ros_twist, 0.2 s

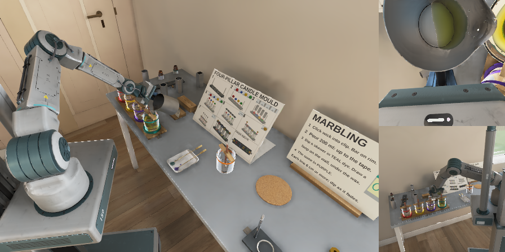R 332 614 124, 63 44 -64, -56 -32 -76, 14. Base. Camera 411 -413 784, 6 76 -65, 99 -10 -2

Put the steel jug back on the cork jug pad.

twist: {linear: {x: 0.000, y: -0.004, z: -0.020}, angular: {x: -0.19, y: 0.31, z: 0.01}}
gripper: {position: 0.000}
cmd_vel: {linear: {x: 0.000, y: 0.000}, angular: {z: 0.00}}
